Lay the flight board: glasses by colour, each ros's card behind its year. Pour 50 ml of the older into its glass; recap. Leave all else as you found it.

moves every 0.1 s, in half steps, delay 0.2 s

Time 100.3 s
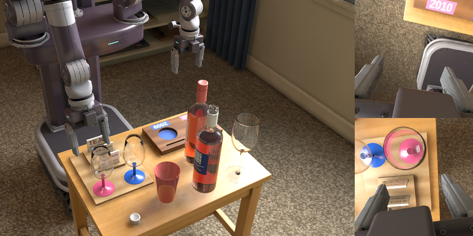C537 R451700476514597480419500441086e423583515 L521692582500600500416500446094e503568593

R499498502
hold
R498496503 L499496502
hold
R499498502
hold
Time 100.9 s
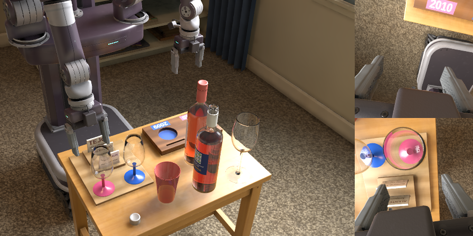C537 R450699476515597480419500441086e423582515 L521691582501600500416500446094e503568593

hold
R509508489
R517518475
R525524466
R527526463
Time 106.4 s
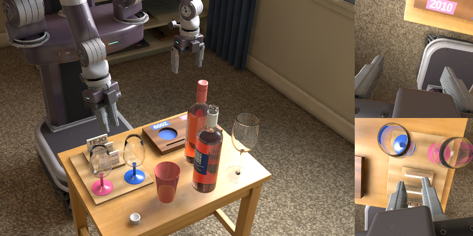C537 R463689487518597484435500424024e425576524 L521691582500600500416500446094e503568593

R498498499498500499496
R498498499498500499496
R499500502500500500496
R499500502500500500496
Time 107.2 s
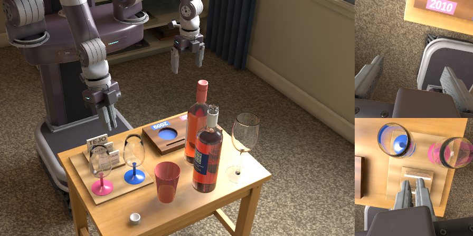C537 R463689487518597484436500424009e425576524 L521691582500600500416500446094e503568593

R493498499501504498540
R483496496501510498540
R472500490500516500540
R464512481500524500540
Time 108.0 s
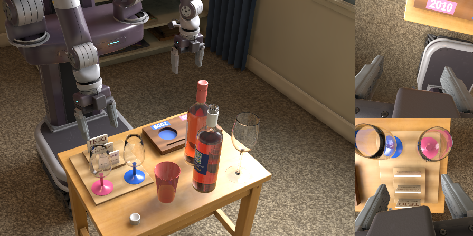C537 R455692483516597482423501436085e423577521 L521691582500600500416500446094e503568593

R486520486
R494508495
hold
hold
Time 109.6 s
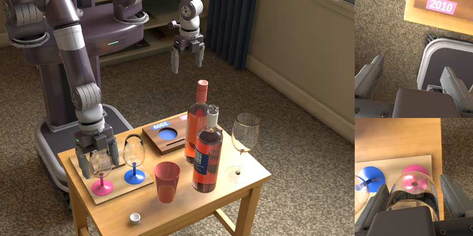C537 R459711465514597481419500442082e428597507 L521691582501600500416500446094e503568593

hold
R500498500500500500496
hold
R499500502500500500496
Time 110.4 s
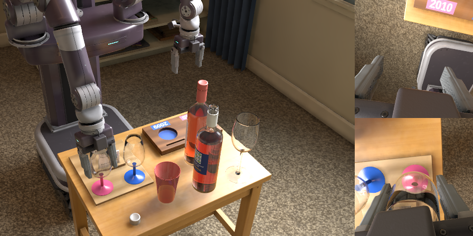C537 R459711465514597480419500442066e428597507 L521691582501600500416500446094e503568593

hold
R499498502500500500496
hold
hold
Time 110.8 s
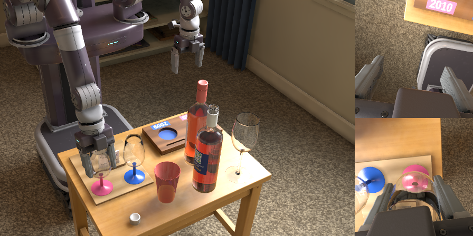C537 R459711465514597480419500442063e428597507 L521691582501600500416500446094e503568593

hold
R499474502500498500500
R499446507500494500500
R497424523500482500500
R496416543500468500500
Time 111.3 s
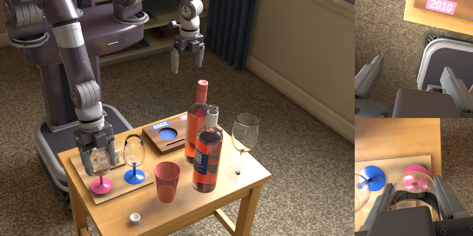C537 R459705465514597480420500440063e427592509 L521691582500600500416500446094e503568593

R504418565500460500500
R515428581500460500500
R526452592503466500500
R538476600503470500500
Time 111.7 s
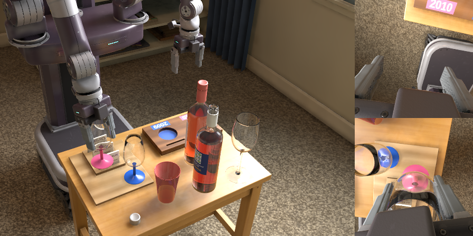C537 R460688478519597484439499421063e422577520 L521691582500600500416500446094e503568593

R553492597500476500500
R566500591500482500500
R576504581503486500500
R585506576501488498500
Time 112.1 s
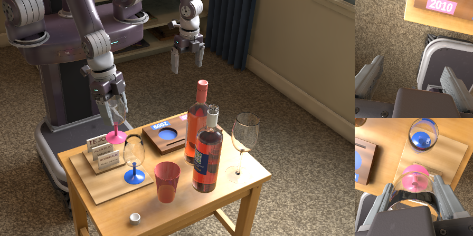C537 R469686497521597487453499412063e425573529 L521691582501600500416500446094e503568593

R592508568501488498500
R592510564501488498500
R592514561501488498500
R594518562500488497500
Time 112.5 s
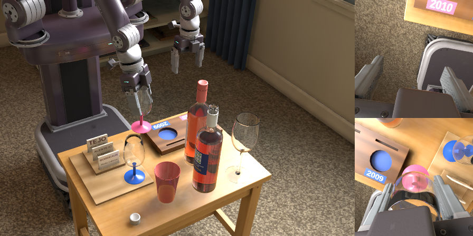C537 R490688514521597490462499407063e439578538 L521691582501600500416500446094e503568593

R591520562500488497500
R590524564501486498500
R590526564502484497500
R587526564501482496500
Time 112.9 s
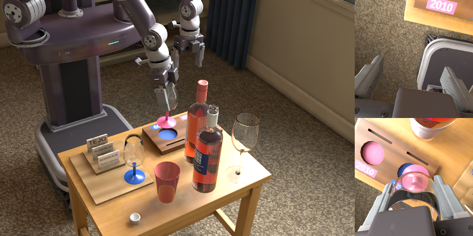C537 R510693527522597493471499404063e451588545 L521691582501600500416500446094e503568593

R582526563500482497500
R576528558500484497500
R552528541500490497500
R528526522500494497500
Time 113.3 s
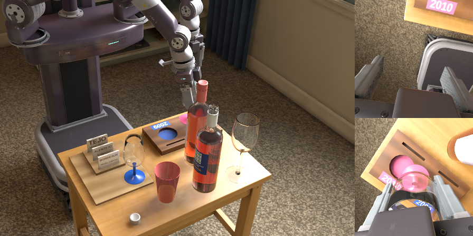C537 R529700540523597496484500401063e461602551 L521691582501600500416500446094e503568593

R511514509
hold
hold
R497498500
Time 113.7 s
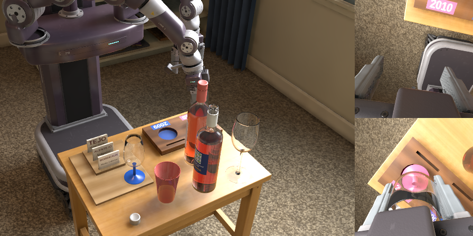C537 R533704543524597496486500401063e463607553 L521691582500600500416500446094e503568593

R497500500
R498508506
R497516510
R497520507
R496520502
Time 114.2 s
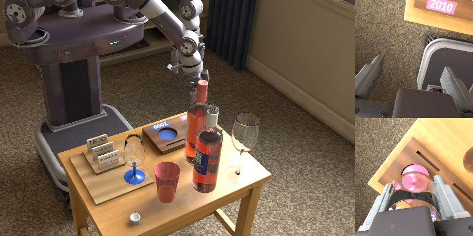C537 R532705544524597496486500401063e463608553 L521691582500600500416500446094e503568593

R497518500
R498516499
hold
hold
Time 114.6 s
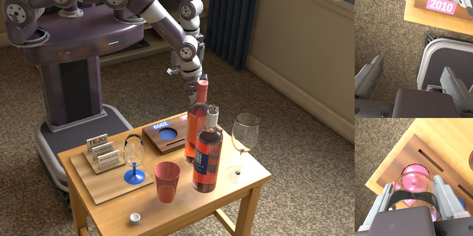C537 R532710544524597496486500401063e464612553 L521691582500600500416500446094e503568593

R499504502500500500525
hold
R497502500
hold
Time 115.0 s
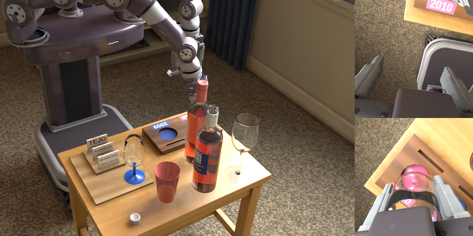C537 R532711544524597496486500401087e464612553 L521691582500600500416500446094e503568593

R496498502
R486482502
R473462504
R454442507
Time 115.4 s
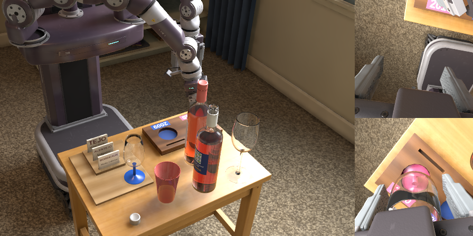C537 R531709544524597496486500401088e463610553 L521692582500600500416500446094e503568593

R436434503502502501500
R426450474503514505500
R419474441504526511497
R417492421506532512500
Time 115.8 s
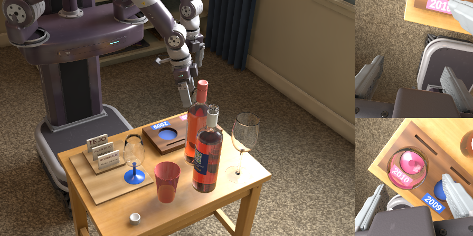C537 R521698544524597496484500401088e458597554 L521691582500600500416500446094e503568593

R419502415506534512500
R419506412504534511500
R419506412504532511500
R418506414504530511500
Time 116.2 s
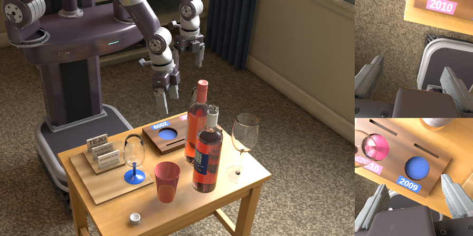C537 R503697527516599496461502408085e451589545 L521691582500600500416500446094e503568593

R417504415502528510500
R415502414502524510500
R417502415501518508500
R427502418501514506500
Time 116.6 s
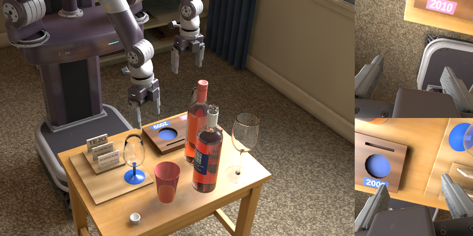C537 R486699509508600497442502419085e444587533 L521691582500600500416500446094e503568593

R442502425501512506500
R461502440499510504500
R477502458500506503500
R486500479
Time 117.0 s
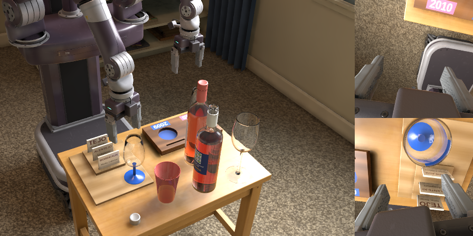C537 R471700491504600498433501426085e437588521 L521691582500600500416500446094e503568593

hold
R498498499
hold
hold
hold
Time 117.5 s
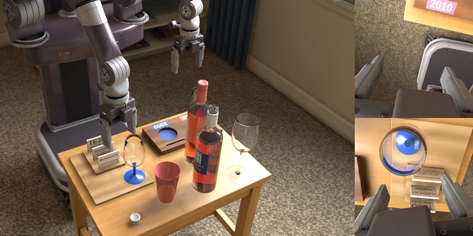C537 R470700488503600498433500426085e436589519 L521691582500600500416500446094e503568593

R510508490
R522518479
R528524474
R532528472
R532528472
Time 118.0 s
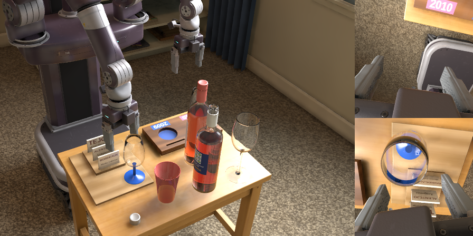C537 R472702486503600498433500426085e437592517 L521691582501600500416500446094e503568593

R527526476498502499497
R521522481
R513518487
R505508494
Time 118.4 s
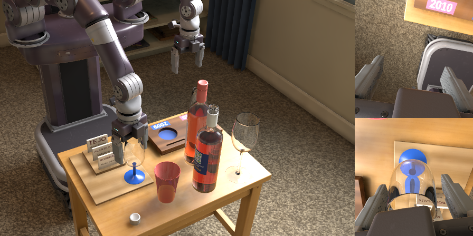C537 R480709479502600498432500427082e442604513 L521691582501600500416500446094e503568593

hold
hold
R497500500500500500496
hold
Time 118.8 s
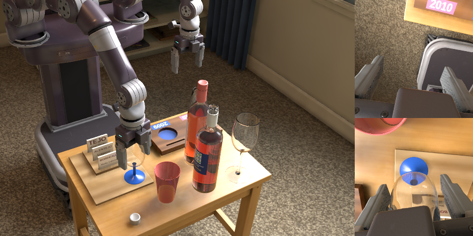C537 R481711478503600498432500427082e443605513 L521691582500600500416500446094e503568593

R499498502500500500496
hold
R499498502498498499496
hold
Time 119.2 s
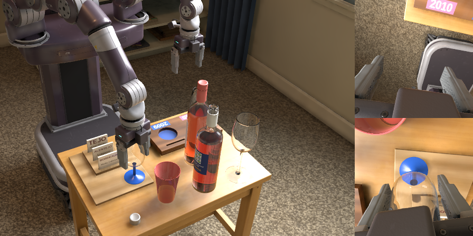C537 R481711478502600498432500427074e443606513 L521691582500600500416500446094e503568593

R498498499500500500496
hold
R499498502500500500496
R499498502
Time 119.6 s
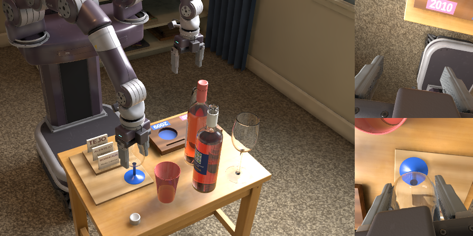C537 R481711478503600497432500426066e443606513 L521691582500600500416500446094e503568593

R499498502500500500496
hold
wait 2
R500478503
R506458512500496500500
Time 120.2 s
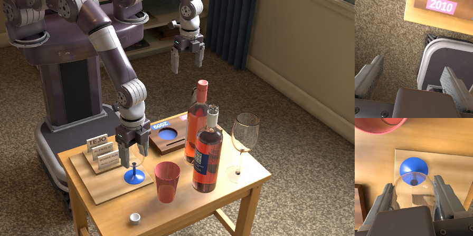C537 R481711478502600497432500426064e443605513 L521691582500600500416500446094e503568593

R523460539500484500500
R537472566500472500500
R546478580500468500500
R547482589501470498500
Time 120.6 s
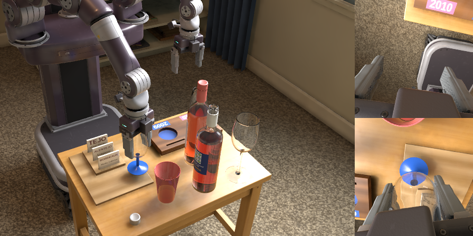C537 R486704486503600497441499419064e444599519 L521691582500600500416500446094e503568593

R544486592503476500500
R540490594502480501500
R539496595500484500500
R537498594501486498500
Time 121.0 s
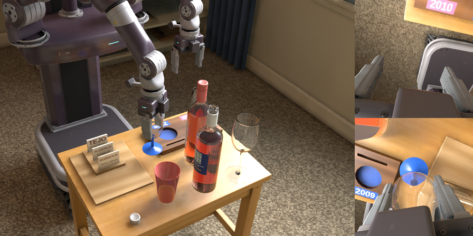C537 R496701506503600498458499409064e450596530 L521691582500600500416500446094e503568593

R534500592501484498500
R530502581501484498500
R522510553501488498500
R512514527501494498500
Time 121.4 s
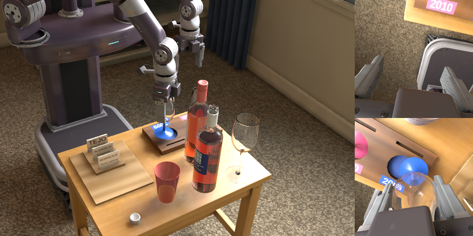C537 R504702525503600498469499405064e455596541 L521691582500600500416500446094e503568593

R504510511
hold
R497498500500500500500
hold
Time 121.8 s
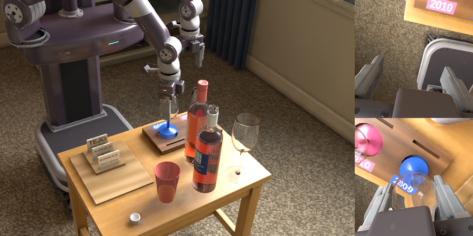C537 R506704529504600499472500404064e456598543 L521691582500600500416500446094e503568593

hold
hold
hold
R498498499
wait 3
R499506502
R499516502
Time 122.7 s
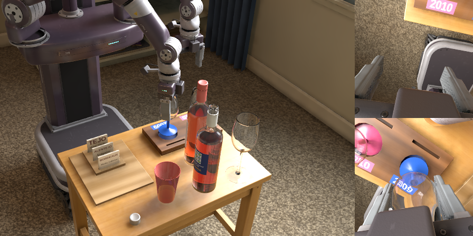C537 R506704529504600499472500404064e456598543 L521691582500600500416500446094e503568593

R498520499
R498520499
R499518502
R499514502
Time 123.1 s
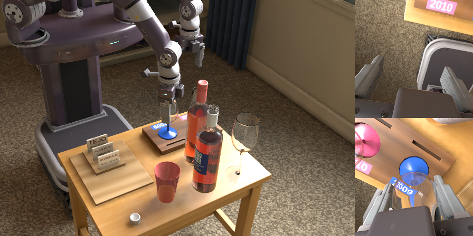C537 R506709528503600499472500404064e457602543 L521691582500600500416500446094e503568593

hold
R497500500
hold
hold
R497502500500500500524
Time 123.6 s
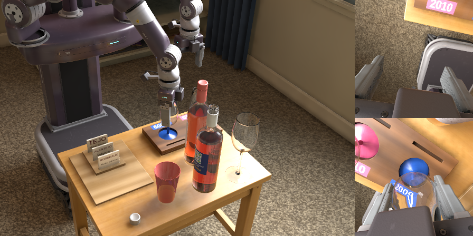C537 R506711529504600499472500404064e458603543 L521691582500600500416500446094e503568593

hold
hold
R500496500
R493486502
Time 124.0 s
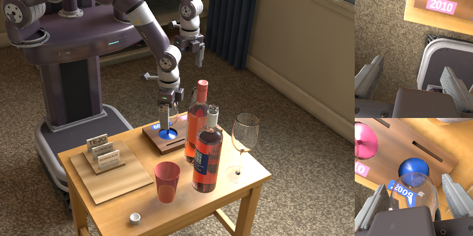C537 R506711529504600499472500404088e458603543 L521691582500600500416500446094e503568593

R481468505
R461448510
R439432515502502501500
R431442509506516502500
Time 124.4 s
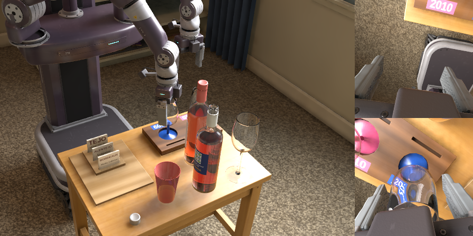C537 R502705530504600499472500404088e454596544 L521692582500600500416500446094e503568593

R438472494510536503500
R444498481516550503496
R445510476519562502500
R442514474520568503496
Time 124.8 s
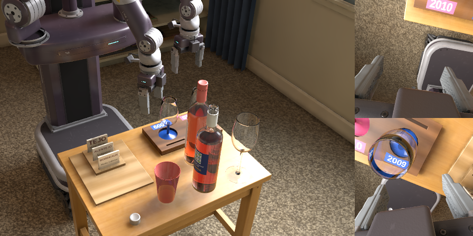C537 R490698530503600503455505411088e448586543 L521691582500600500416500446094e503568593

R441516471520570503500
R443516469520570503496e479500450 Le499500502
R444516471520570503500
R444516471520572503496
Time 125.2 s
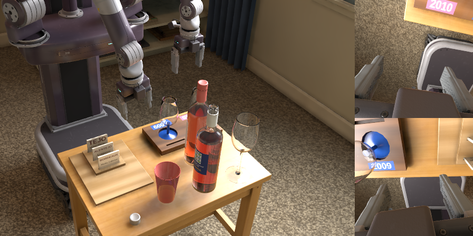C537 R476701523508598518413515454077e441585531 L521691582500600500416500446094e503568593

R443516469519572502500
R444514468519570502496
R444514468520570503500
R444516468520570503496
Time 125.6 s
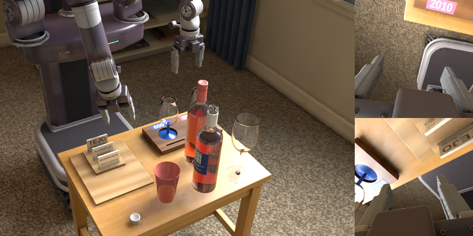C537 R463705516518595526402516510069e432587520 L521691582500600500416500446094e503568593

R445516466519570502500
R448514469519566502496
R454512471516558503500
R462510477513548503496
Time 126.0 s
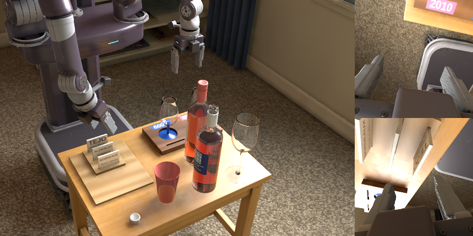C537 R452709509531591527421509561061e422590511 L521691582500600500416500446094e503568593

R468508482510540503500
R476506486507530501496
R485504490504520501500
R491502495502510501496
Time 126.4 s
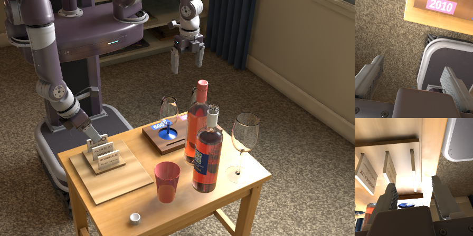C537 R445711505537589525442502582052e416592507 L521691582500600500416500446094e503568593

R496500499500504500500
R498498499500500500496
R500498500
R499500502500500500496
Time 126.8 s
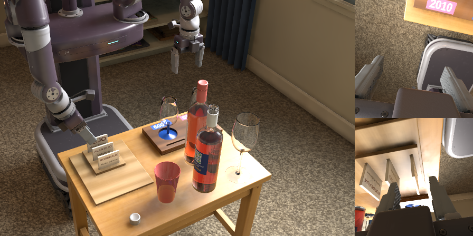C537 R443711503539589523448500586045e413593506 L521691582501600500416500446094e503568593

hold
R500498500500500500496
hold
R499498502500500500496
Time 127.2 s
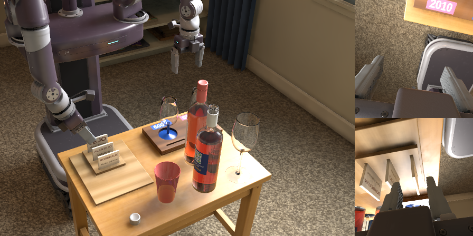C537 R443711503539589523448500586036e413593505 L521691582501600500416500446094e503568593

hold
R499498502500500500496
hold
R500512503500500500497
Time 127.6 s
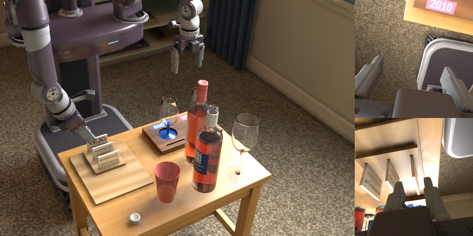C537 R443711503539589524448500586029e413593505 L521691582501600500416500446094e503568593

R499528504498500499496
R499534504
R499532502500500500500
R499520502
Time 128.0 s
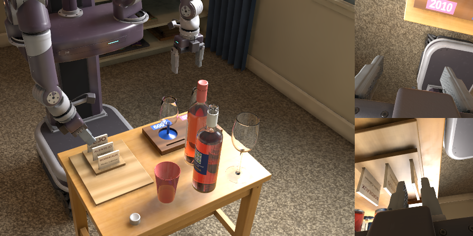C537 R443716504539589523448500586025e414596505 L521691582501600500416500446094e503568593

hold
R500498500
R500498500500500500495
hold
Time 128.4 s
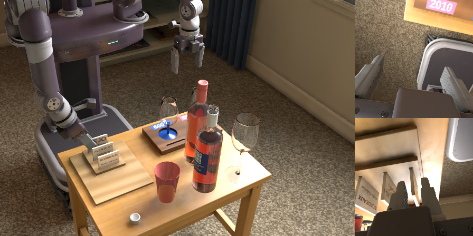C537 R443719504539589524448500586025e415600503 L521691582501600500416500446094e503568593

R500498500500500500495
hold
R499498502498500499495
hold
